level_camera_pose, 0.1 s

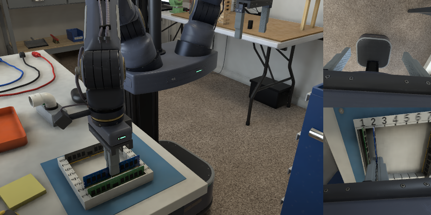R -105 409 512, 0 100 0, -56 0 83, 2. L 267 206 898, 0 100 0, -77 0 -64, 110. Camera 460, 0 46 89, 100 0 0
R474602378500600500444500583002 L567551475500600500423500436110

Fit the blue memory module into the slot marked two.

R474603378500600500444500583000
